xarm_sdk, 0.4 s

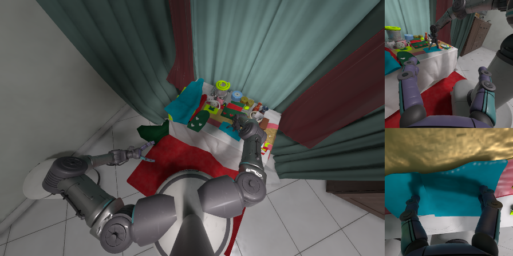R 368 -400 11, 2 -5 -100, -75 -66 2, 83, tips 0 -49 96, 8 47 97, -8 48 96. L 285 126 202, -7 -99 -7, -99 7 8, 83, tips 0 50 96, 8 -49 97, -8 -49 97. Camera 43 -16 823, 46 -12 -88, -25 -97 0
right.set_servo_cartesian([367.6, -400.1, 10.7, 179.1, -3.0, -48.9])
right.set_gripper_position(850)
right.move_thumb(0.0, -48.9, 95.7)
right.move_index(7.6, 47.4, 96.6)
right.move_middle(-7.6, 48.4, 96.2)
left.set_servo_cartesian([285.4, 126.4, 201.5, 130.8, -83.9, -44.8])
left.set_gripper_position(850)
left.move_thumb(0.0, 50.0, 96.0)
left.move_index(7.6, -49.4, 96.7)
left.move_middle(-7.6, -49.4, 96.7)

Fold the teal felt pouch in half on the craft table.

right.set_servo_cartesian([367.1, -399.7, 15.0, 178.8, -2.8, -54.7])
right.set_gripper_position(802)
right.move_thumb(0.0, -43.2, 97.6)
right.move_index(7.6, 47.2, 96.6)
right.move_middle(-7.6, 47.3, 96.3)
left.set_servo_cartesian([285.5, 126.2, 201.5, 130.9, -83.9, -44.9])
